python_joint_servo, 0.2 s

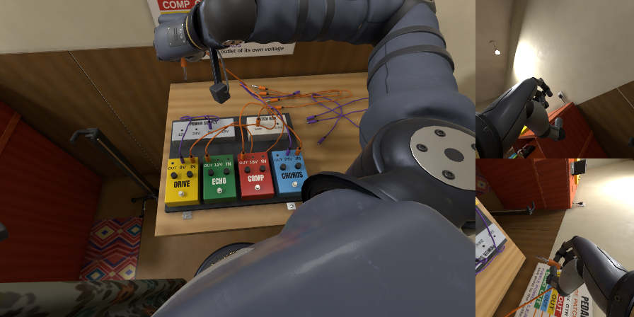R joints 85 59 -76 132 47 -70 6, 527 -188 298, 59 -37 -72, 54 84 2, 2, tips 19 34 106, 19 57 108, 7 46 62, -10 43 56, -22 42 51. L joints -5 41 1 139 -10 -41 49, 522 285 296, 86 0 -51, -51 0 -86, 33, tips 16 -14 110, 15 -80 110, 6 -43 74, -10 -40 66, -21 -39 60. Torso joints 724. Base. Head -35 60. Camera 104 -39 598, 40 -28 -87, -58 -82 0
right.servo_j([1.492, 1.023, -1.322, 2.303, 0.817, -1.229, 0.101])
right.gripper.move(0.002)
right.move_thumb(0.019, 0.034, 0.106)
right.move_index(0.019, 0.057, 0.108)
right.move_middle(0.007, 0.046, 0.062)
right.move_ring(-0.010, 0.043, 0.056)
right.move_little(-0.022, 0.042, 0.051)
left.servo_j([-0.087, 0.724, 0.017, 2.423, -0.179, -0.708, 0.855])
left.gripper.move(0.033)
left.move_thumb(0.016, -0.014, 0.110)
left.move_index(0.015, -0.080, 0.110)
left.move_middle(0.006, -0.043, 0.074)
left.move_ring(-0.010, -0.040, 0.066)
left.move_little(-0.021, -0.039, 0.060)
torso.move(0.724)
base.move(0.000, 0.000, 0.000)
head.move(-0.615, 1.055)

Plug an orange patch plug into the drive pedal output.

right.servo_j([1.551, 0.864, -1.355, 2.351, 0.730, -1.430, 0.241])
right.gripper.move(0.000)
right.move_thumb(0.020, 0.044, 0.101)
right.move_index(0.020, 0.048, 0.103)
right.move_ring(-0.010, 0.044, 0.055)
right.move_little(-0.021, 0.042, 0.051)
left.servo_j([-0.089, 0.725, 0.020, 2.421, -0.178, -0.705, 0.856])
left.move_index(0.015, -0.081, 0.110)
left.move_ring(-0.010, -0.040, 0.065)
